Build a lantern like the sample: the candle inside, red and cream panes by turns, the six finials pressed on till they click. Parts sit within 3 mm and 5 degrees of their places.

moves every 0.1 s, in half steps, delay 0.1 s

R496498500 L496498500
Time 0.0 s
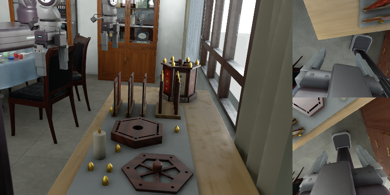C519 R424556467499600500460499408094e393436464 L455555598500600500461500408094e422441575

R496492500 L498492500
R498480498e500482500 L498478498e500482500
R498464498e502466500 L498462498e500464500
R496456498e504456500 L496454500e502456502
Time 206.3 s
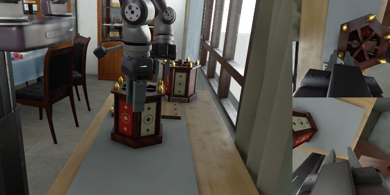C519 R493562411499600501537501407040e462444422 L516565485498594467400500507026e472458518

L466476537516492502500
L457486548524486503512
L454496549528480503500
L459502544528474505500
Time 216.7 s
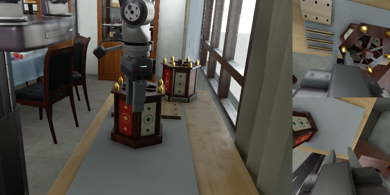C519 R493562411499600501537501407040e461444422 L496561501501600499491499400026e459446516

L507488567502528500514
L508496577500532500500
L509502581500534500500
L510506579500532500500
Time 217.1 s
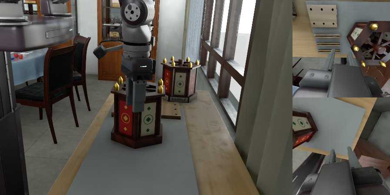C519 R493562411499600501537501407040e461444422 L498559514500600499473499404040e459444523

L510508574502528500500
L507508563502520500500
L506508555502514498500
L505506545
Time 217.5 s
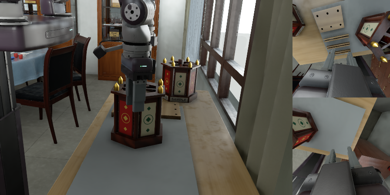C519 R493562411499600501537501407040e461444422 L500560529499600499455499411040e461445532

L502504536
L500502522
L499500508500500500500
hold
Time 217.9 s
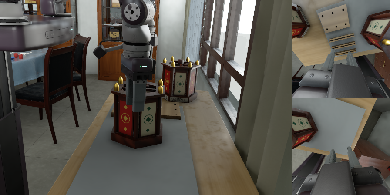C519 R493562411499600501537501407040e461444422 L501561536500600500452500412040e462446536

hold
hold
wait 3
L496500500
hold
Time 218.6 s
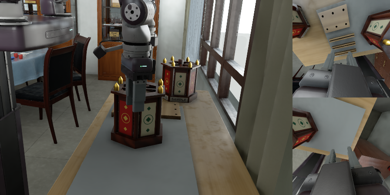C519 R493562411499600500537501407040e461444422 L501561536500600500452500412040e462446536

L498498500
hold
hold
hold
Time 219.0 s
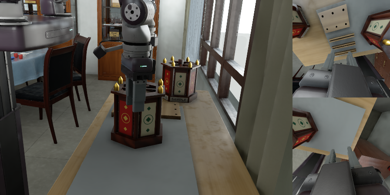C519 R493562411499600500537501407040e461444422 L501561536500600500452500412040e462446536

hold
hold
hold
hold
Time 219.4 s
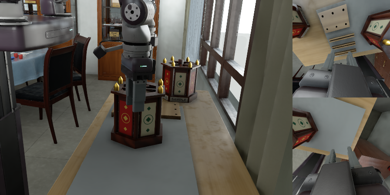C519 R493562411499600500537501407040e461444422 L501561536500600500452500412040e462446536

done
